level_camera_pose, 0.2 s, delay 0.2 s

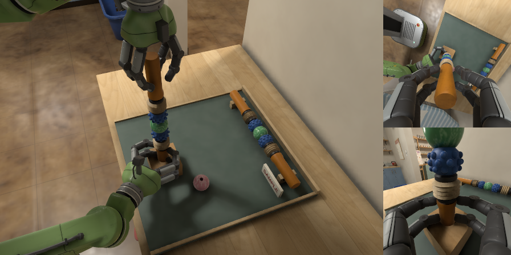R -67 643 473, 42 14 90, 91 0 -42, 28, tips 18 -22 129, 18 22 129, -18 20 129, -18 -20 129. L -71 387 467, 0 100 1, 75 -1 66, 28, tips 18 22 147, 18 -22 146, -18 -22 147, -18 22 146. Base. Camera 731, 1 76 65, 100 -1 0
R483661368542514590591500458028t500500500i500500500m500500500r500500500 L482597367500600501575499566028t500500500i500500500m500500500r500500500 B500500500

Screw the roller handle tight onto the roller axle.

R483661368542514590591500458013t500508496i500486493m500490496r500512493 L482597367500600501496499600027r500501500
